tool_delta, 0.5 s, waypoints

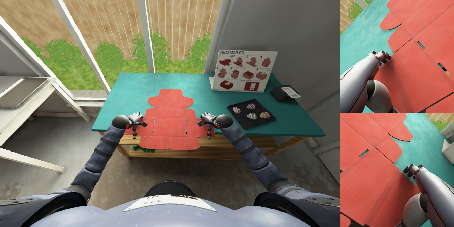R 226 644 372, 0 100 -8, -7 8 99, 96, tips 15 -36 107, 21 130 107, 4 130 109, -13 130 104, -31 125 83. L -205 644 374, -1 100 -7, -7 -7 -99, 96, tips 15 36 106, 21 -130 107, 4 -130 109, -13 -130 104, -31 -125 83. Base. Head 0 53. Camera 1449, 0 80 61, 100 0 0

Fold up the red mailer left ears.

R500501501501500500500t499500499i500500500m500499501r500500500l500500501 L486489494495500503500t500500500i500501500m500500501l500500501 B499500500
